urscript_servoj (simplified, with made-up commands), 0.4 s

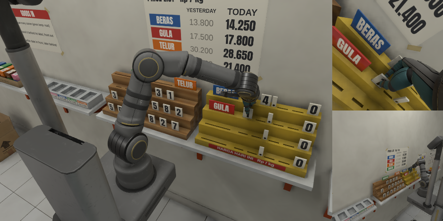R joints 10 21 -43 100 62 50 -83, 453 -283 1020, 8 -1 -100, 100 -3 8, 2, tips 13 28 105, 13 50 106, 5 37 60. Torso joints 542. Base. Camera -345 -439 1585, 68 46 -57, 51 -86 -9
servoj([0.1767, 0.3590, -0.7585, 1.7489, 1.0776, 0.8643, -1.4466])
rq_move(247)
set_thumb([0.013, 0.028, 0.105])
set_index([0.013, 0.050, 0.106])
set_middle([0.005, 0.037, 0.060])
set_torso([0.542])
set_base([0.000, 0.000, 0.0000])

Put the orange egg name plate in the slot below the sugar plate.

servoj([0.1623, 0.3268, -0.7782, 1.7247, 1.0229, 0.8919, -1.3916])
rq_move(235)
set_thumb([0.013, 0.027, 0.105])
set_index([0.012, 0.054, 0.106])
set_middle([0.005, 0.037, 0.062])
